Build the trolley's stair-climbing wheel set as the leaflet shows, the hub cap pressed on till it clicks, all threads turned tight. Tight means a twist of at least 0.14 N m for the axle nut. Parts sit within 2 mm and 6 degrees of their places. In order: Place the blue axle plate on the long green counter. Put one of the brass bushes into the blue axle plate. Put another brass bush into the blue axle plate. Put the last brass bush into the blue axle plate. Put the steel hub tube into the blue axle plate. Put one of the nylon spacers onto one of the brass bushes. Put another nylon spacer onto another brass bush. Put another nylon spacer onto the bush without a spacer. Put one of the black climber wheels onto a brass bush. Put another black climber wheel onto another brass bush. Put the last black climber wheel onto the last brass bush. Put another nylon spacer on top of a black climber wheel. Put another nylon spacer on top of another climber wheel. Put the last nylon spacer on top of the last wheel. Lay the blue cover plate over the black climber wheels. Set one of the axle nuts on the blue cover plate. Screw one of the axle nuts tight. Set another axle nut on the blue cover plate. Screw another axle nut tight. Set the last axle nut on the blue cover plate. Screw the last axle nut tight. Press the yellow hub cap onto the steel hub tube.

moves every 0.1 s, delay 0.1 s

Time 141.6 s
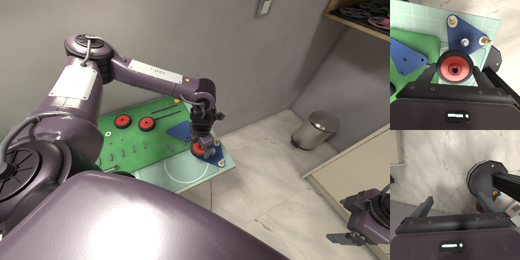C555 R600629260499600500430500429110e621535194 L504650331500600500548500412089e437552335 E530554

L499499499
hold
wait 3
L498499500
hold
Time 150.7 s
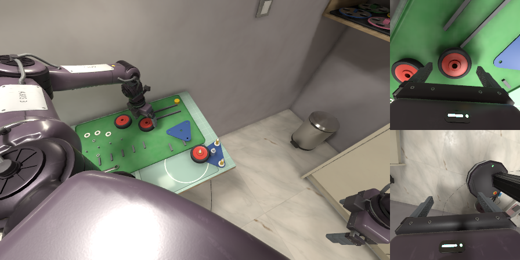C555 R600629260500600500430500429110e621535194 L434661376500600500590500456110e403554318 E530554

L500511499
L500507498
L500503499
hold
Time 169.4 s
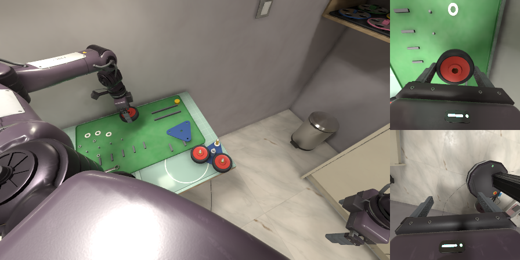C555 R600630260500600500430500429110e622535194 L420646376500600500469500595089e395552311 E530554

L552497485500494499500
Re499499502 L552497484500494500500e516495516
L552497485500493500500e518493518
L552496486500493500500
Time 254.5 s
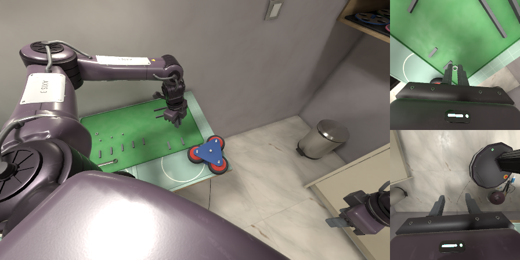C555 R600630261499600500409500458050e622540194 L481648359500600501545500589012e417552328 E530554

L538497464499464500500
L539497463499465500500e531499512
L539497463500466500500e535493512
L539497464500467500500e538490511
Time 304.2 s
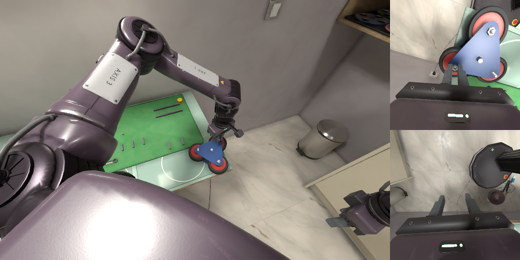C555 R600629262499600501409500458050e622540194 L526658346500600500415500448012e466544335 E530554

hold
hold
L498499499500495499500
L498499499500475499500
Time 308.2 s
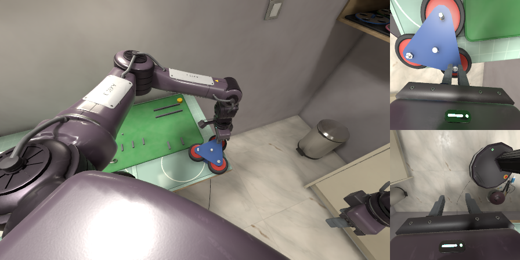C555 R600629261499600500409500458050e622540194 L526659345500600500497500600012e459560335 E530554

L499499500500556500500e508488500
L499499500500557500500
L499499500500557500500e509486499
L499499500500556500500
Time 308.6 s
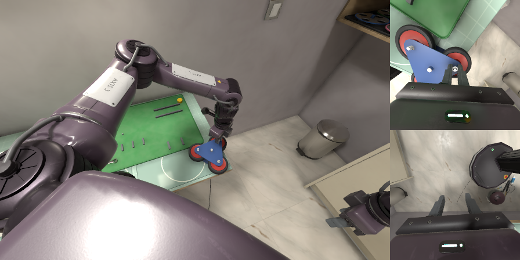C555 R600630261499600501409500458050e622540194 L526659345500600500574500567012e461554336 E530554

L499499500500556500500
L499499500500556499500e509485498
L499499500500556499500
L499499500500557500500e508492498
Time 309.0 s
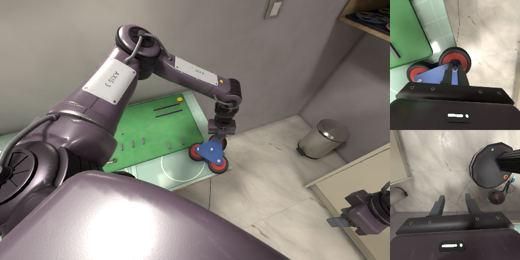C555 R600629261499600500409500458050e622539194 L526658345500600500599500486012e464547335 E530554

L499499500500557500500e501500500
L499499500500556499500e501502500
L499499500500556499500e501500500
L499499500500556500500e501502500
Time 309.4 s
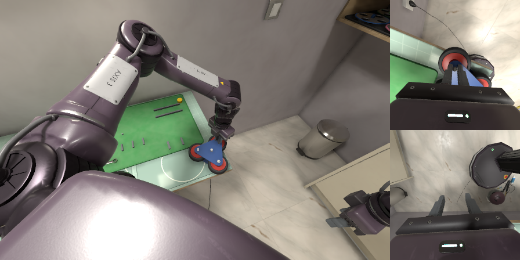C555 R600630261499600500409500458050e622540194 L526659345500600500553500415012e465546335 E530554

L499499500500556500500e501504500
L499499499500556500500e501501500
L499499499500557500500e501499500
L499499499500557500500e501502500
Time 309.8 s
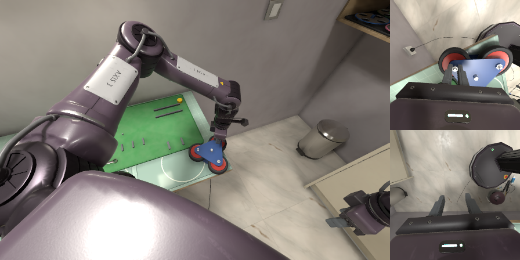C555 R600630261499600501409500458050e622540194 L526659345500600500470500405012e465546335 E530554

L499499499500552500500
L499499499499532500500
L499499499500511500500
hold
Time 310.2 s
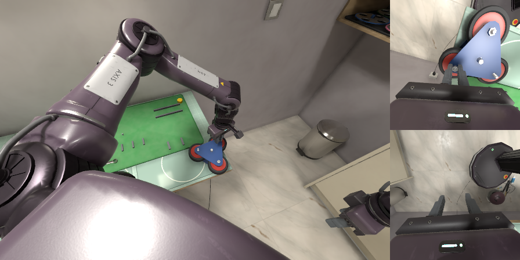C555 R600630261499600500409500458050e622540194 L526659345500600500415500448012e466545334 E530554

hold
L499499499500500500510
L499499499500500500509
hold
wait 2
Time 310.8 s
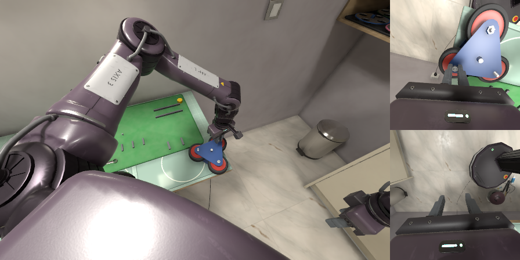C555 R600630261499600500409500458050e622540194 L526659345500600500414500449015e466544334 E530554

hold
L499500500500496500500
L498500500500476500500
L498500500500454499500
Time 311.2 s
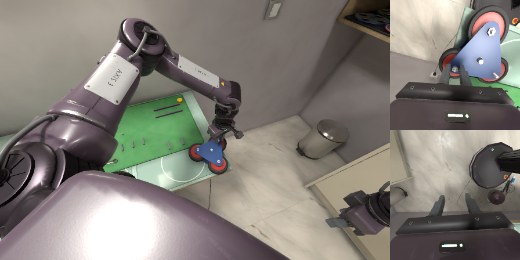C555 R600630261499600501409500458050e622540194 L526659345499600500418500443021e466545335 E530554

L498500500500445499500
L498499500500444500500
L499499499500444500500
L499499499500443500500
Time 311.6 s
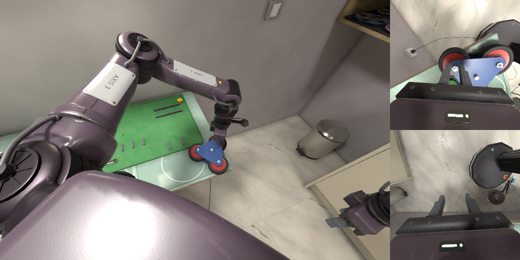C555 R600630261499600500409500458050e622540194 L526659345500600500487500401021e462551336 E530554

L499500499500443500500
L499500500500444500500
L498500500500444500500
L498499499500444500500
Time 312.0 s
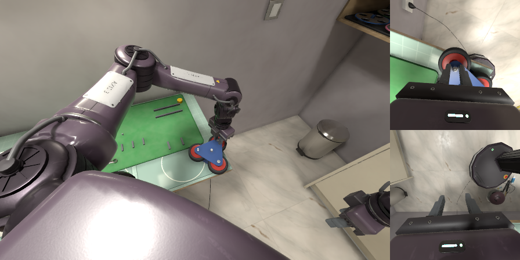C555 R600630261499600500409500458050e622540194 L526659345500600500568500427021e459558336 E530554

L499499499500444500500
L499500500500444500500e501509499
L499500500500444500500
L499499499500443500500
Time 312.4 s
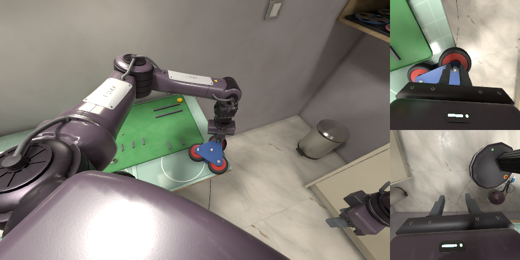C555 R600629261499600500409500458050e622539194 L526659345500600500600500504021e458563335 E530554

L499499499500443500500e502504499
L499500499500444500500
L499499499501444500500e503499500
L498500499500443500500
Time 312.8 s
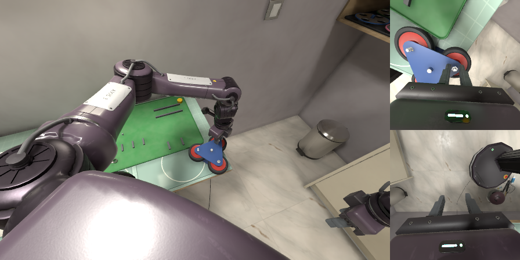C555 R600630261499600500409500458050e622540194 L526659345500600500561500579021e457566335 E530554

L500498500500444500500e504498500
L498499500500444500500
L499499500500444500500e503498500
L498500499500443500500
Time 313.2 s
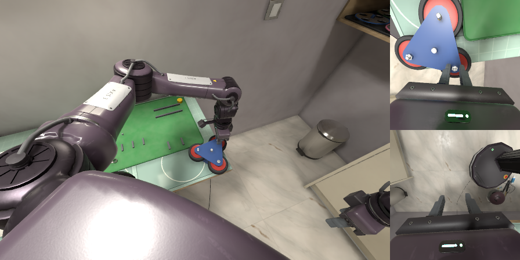C555 R600630261499600500409500458050e622540194 L526659345500600500478500598021e457566335 E530554

L499499499500443500500e503499500
L499500499500448500479
L500499500500468499500
L498500499500489499500
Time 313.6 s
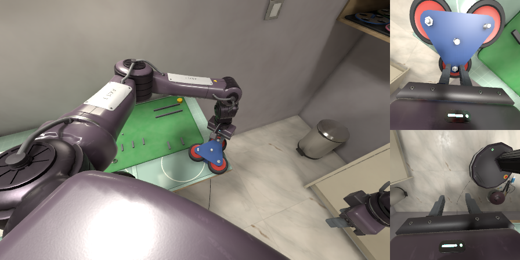C555 R600630261499600500409500458050e622540194 L526659345500600500415500553021e457566335 E530554

hold
hold
hold
L499499499500504500500
L499499499500524500500e505493501
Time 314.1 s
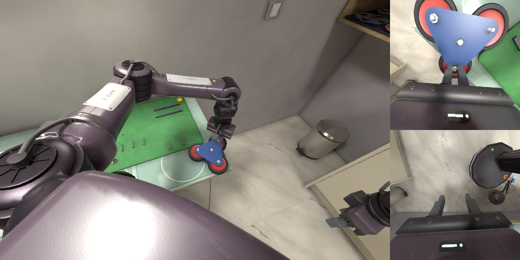C555 R600630261499600500409500458050e621540194 L526659345500600500413500549012e456567335 E530554

L499499499500546500500
L499499499500555501500
L498499499500556501500e508487501
L498499499500556500500
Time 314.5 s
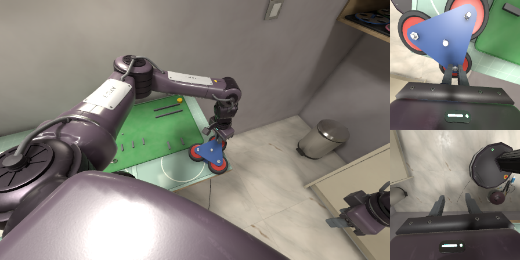C555 R600630261499600500409500458050e622540194 L526659345500600500455500589012e458563335 E530554

L498499499500557500500
L498499500500557500500e507486500
L498499500500556500500
L499499500501556500500
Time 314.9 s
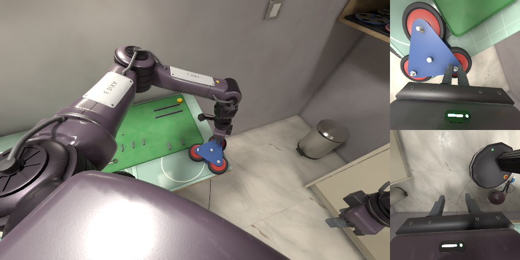C555 R600630261499600500409500458050e622540194 L526659345500600500539500592012e460557336 E530554

L499499500501556500500
L499499500500557500500e510484500
L499499500500557500500
L499499500500556500500
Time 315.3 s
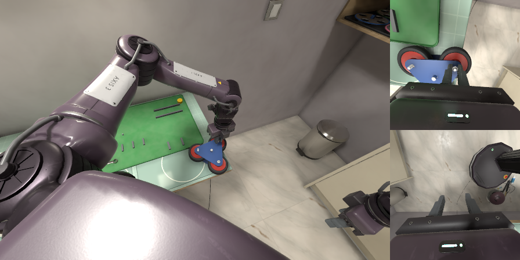C555 R600630261499600500409500458050e622540194 L526659345500600500596500529012e463551336 E530554

L499499500500556499500
L499499500500556499500e507493498
L499499500500556500500e502500500
L499499500500557500500e501502500
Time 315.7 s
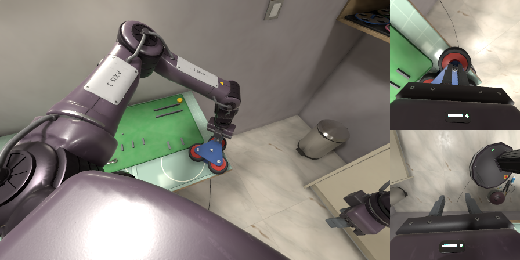C555 R600630261499600501409500458050e622540194 L526659345500600500584500446012e466546335 E530554

L499499500500557499500e503499499
L500499500500556499500e501501500
L500499499500556500500e502503500
L499499499500556500500e501500500
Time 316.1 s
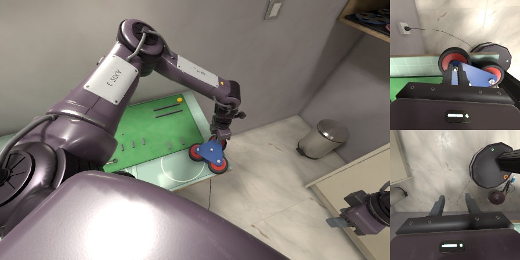C555 R600630261499600501409500458050e622540194 L525659345500600500512500401012e465546335 E530554

L499499499500557499500e503500499
L499499499500557500500e501502500
L499499499500552500510
L499499499500532500509
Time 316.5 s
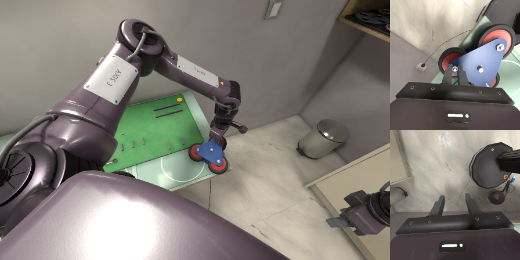C555 R600629261499600500409500458050e621539194 L525659345499600500432500427012e465545335 E530554

L499499499500511500500
hold
hold
hold
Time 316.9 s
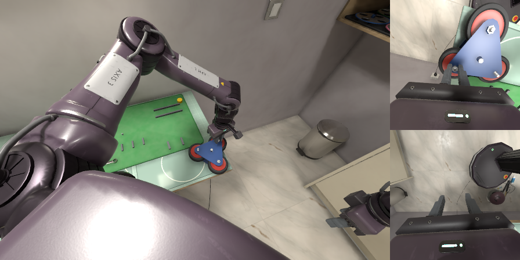C555 R600629261499600500409500458050e622539194 L526659345500600500413500450022e467544334 E530554

L499500500500496500500
L499500500500475500500
L499500500500454499500
L498500499500445499500
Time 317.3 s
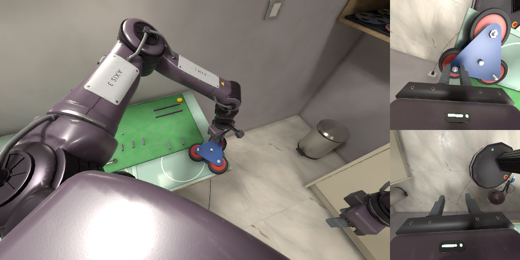C555 R600629261499600500409500458050e621539194 L526659345499600500423500436021e466545335 E530554

L498499500500444500500
L498499499500444500500
L498500499500443500500
L499500499500444500500
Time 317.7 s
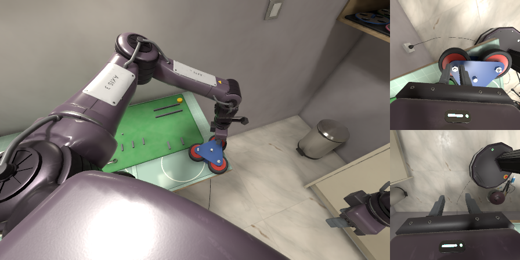C555 R600629261499600500409500458050e622539194 L526659345500600500498500400021e462552336 E530554

L499499500500444500500
L499499500500443500500
L499500499500444500500
L498500499500444500500
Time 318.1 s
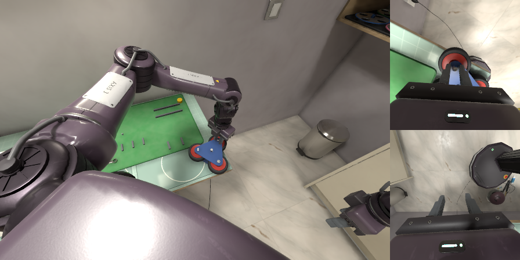C555 R600629261499600500409500458050e622539194 L526659345500600500576500435021e459559336 E530554

L498499500500444500500e501509499
L499499500500444500500
L500500499500443500500
L499500499500444500500e502504499
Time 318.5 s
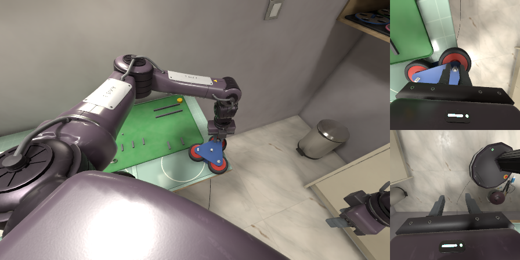C555 R600630261499600501409500458050e622540194 L526659345500600500599500515021e457564335 E530554

L498499499500444500500
L499499499500444500500e504500500
L499500499500444500500
L499499500500443500500e503500500
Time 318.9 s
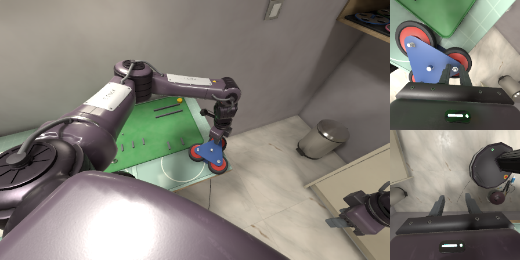C555 R600630261499600500409500458050e622540194 L526659345500600500552500586021e457566335 E530554

L498500500500443500500e503499500
L499499499500444500500e503499500
L499499499500444500500e503500500
L499499500500444500500e504499500
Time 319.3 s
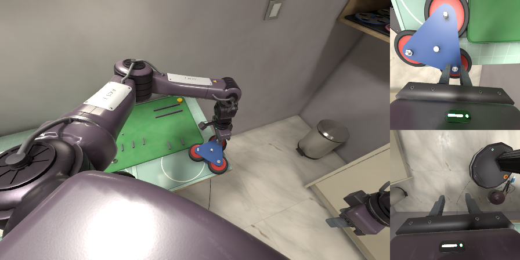C555 R600630261499600501409500458050e622540194 L526659345500600500468500595021e457566335 E530554

L499499500500447500479
L499500499500467500500e501502499
hold
hold
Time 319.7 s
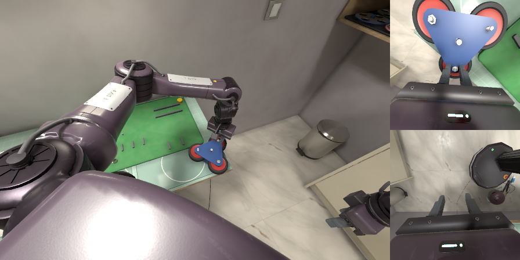C555 R600630261499600500409500458050e622540194 L526659345500600500413500550021e457566335 E530554

L498499500500500500500
hold
hold
hold
L499499500500524500500
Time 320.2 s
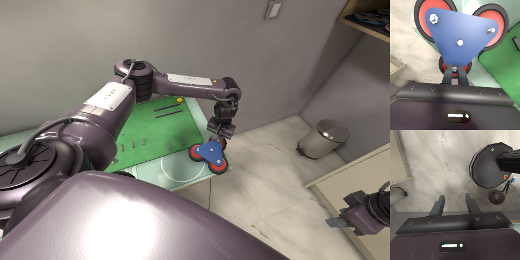C555 R600630261499600500409500458050e622540194 L526659345500600500413500549012e457566335 E530554

L499499500500549500500
L499499500500556500500
L499499500500556500500e505487501
L499499500500556500500
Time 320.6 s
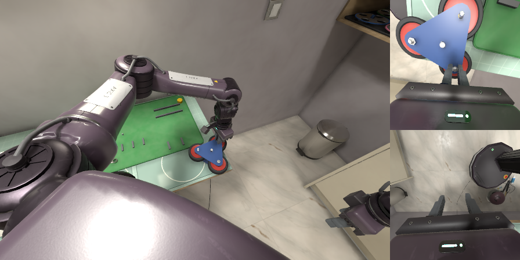C555 R600630261499600501409500458050e622540194 L526659345500600500465500593012e458564335 E530554

L499500500500556500500
L499500499500557500500e506486500
L499500499500557500500
L499500499500557500500
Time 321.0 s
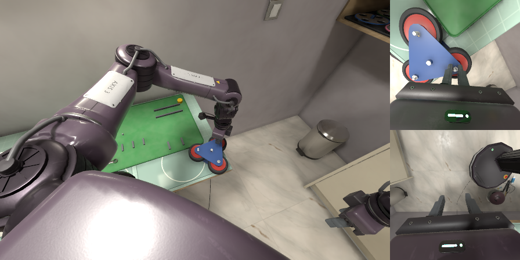C555 R600630261499600500409500458050e622540194 L526660345500600500549500587012e460558336 E530554

L499500499500557500500e509487500
L499500499500556500500
L499500499500556500500
L499500499500557500500e510486498
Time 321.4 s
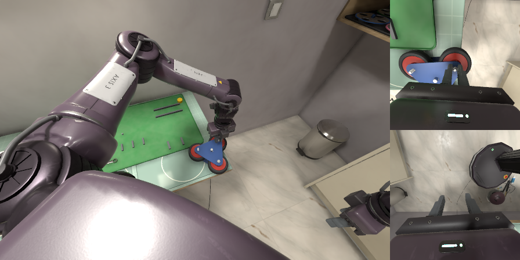C555 R600629261499600501409500458050e622539194 L526659345500600500598500519012e463551336 E530554

L499500499500557500500
L499500499500557500500e508493498
L499500499500556500500e502502500
L498500499500556500500e501502500
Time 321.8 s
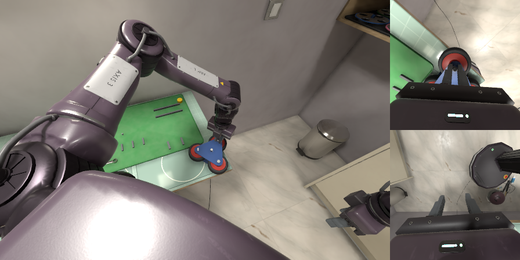C555 R600630261499600501409500458050e622540194 L526659345500600500577500437012e466546335 E530554

L498500499500557500500e504500499
L498500499500557500500e501502500
L498500499500556500500e501502500
L498500500500556500500e501503500
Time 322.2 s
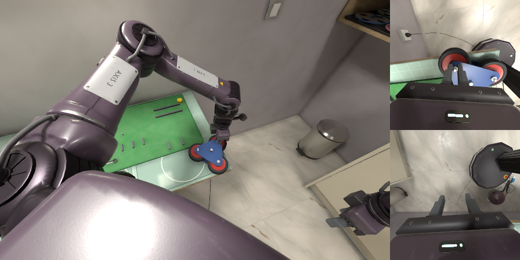C555 R600630261499600500409500458050e621539194 L526659345500600500501500400012e465546335 E530554

L498500500500557500500e502502500
L498500500500556500500e502502500
L498500500500552500510
L498500500500533500509
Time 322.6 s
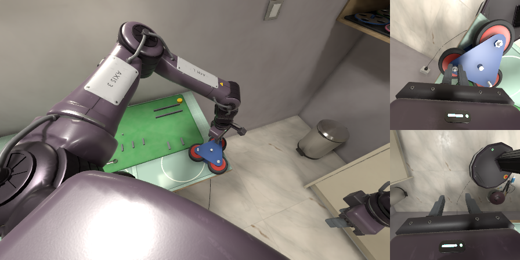C555 R600630261499600500409500458050e622540194 L526660345500600500425500434012e465546335 E530554

hold
hold
L499500500500496500500
L499500500500476500500
